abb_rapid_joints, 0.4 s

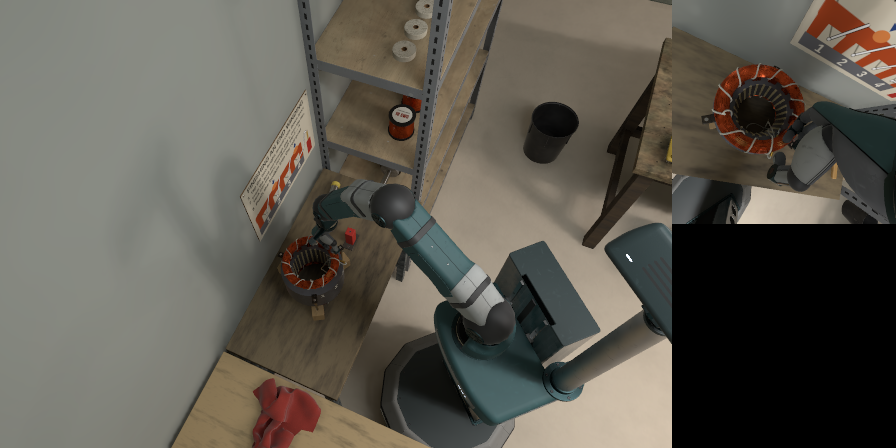R joints 63 52 94 31 4, 301 -443 1020, -21 51 -84, 33 -77 -55, 10, tips 18 29 107, 18 64 108, 6 44 74. Torso joints 867. Base. Camera 444 246 2517, -11 -46 -88, -94 35 -6
MoveAbsJ [63.4,52.2,93.6,30.5,3.8], vmax, fine, tool0;
g_MoveTo 9.9;
Set_thumb [17.5,29.2,106.9];
Set_index [17.7,64.4,108.0];
Set_middle [6.1,43.8,74.3];
Set_torso [866.8];
Set_base [0.0,0.0,0.0];

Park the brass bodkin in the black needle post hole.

MoveAbsJ [69.4,47.2,115.1,0.8,37.3], vmax, fine, tool0;
g_MoveTo 10.3;
Set_thumb [17.4,29.4,107.0];
Set_index [17.1,64.4,107.9];
Set_middle [6.0,43.8,74.5];
Set_base [-0.1,0.0,0.0];
